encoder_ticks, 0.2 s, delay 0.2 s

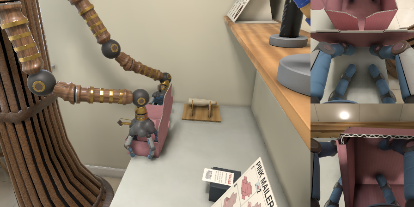R joints -16 5 -5 77 2 -81 -25, 536 -65 780, 0 3 -100, 71 71 2, 103, tips 0 -59 179, 61 -1 179, 0 63 179, -60 0 179. L joints 2 23 46 45 20 -100 -2, 551 256 804, -4 -79 -61, -73 -39 56, 49, tips 0 35 179, 34 -1 178, 0 -34 178, -35 0 178. Torso joints 629. Base. Camera 804 -1080 1490, -18 90 -40, 98 19 -2
1865,2105,1994,2919,2068,1130,1768,103,0,-59,179,61,-1,179,0,63,179,-60,0,179,2075,2305,2572,2557,2273,914,2029,49,0,35,179,34,-1,178,0,-34,178,-35,0,178,629,0,0,2048

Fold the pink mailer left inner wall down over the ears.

1860,2107,1989,2904,2050,1136,1779,88,0,-60,179,57,-1,180,2,59,180,-59,0,179,1909,2227,2599,2713,2399,895,2139,49,0,35,179,35,0,179,0,-34,178,-35,0,178,629,0,0,2048
